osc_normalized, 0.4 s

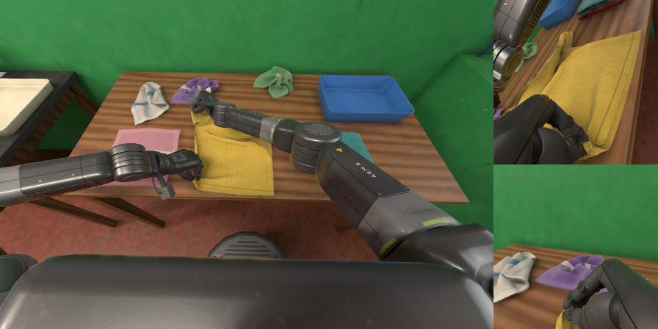R 635 227 61, 20 67 -72, 96 2 29, 0, tips 15 39 125, 24 47 125, 6 49 126, -10 43 56, -22 42 51. L 334 181 39, 0 0 -100, -72 70 0, 0, tips 14 -38 125, 24 -49 125, 7 -50 126, -10 -43 56, -22 -42 51. Base. Camera 81 4 565, 50 1 -87, 2 -100 0

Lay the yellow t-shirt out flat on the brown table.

[0.008, 0.093, -0.148, 0.161, -0.050, -0.050, 1.00, 0.000, 0.000, 0.000, 0.000, 0.000, 0.000, 0.000, 0.000, 0.000, 0.000, 0.000, 0.000, 0.000, 0.000, 0.000, 0.004, 0.068, -0.082, 0.000, 0.000, 0.000, 1.00, 0.000, 0.000, 0.000, 0.000, 0.000, 0.000, 0.000, 0.000, 0.000, 0.000, 0.000, 0.000, 0.000, 0.000, 0.000, 0.000, 0.000, 0.000]
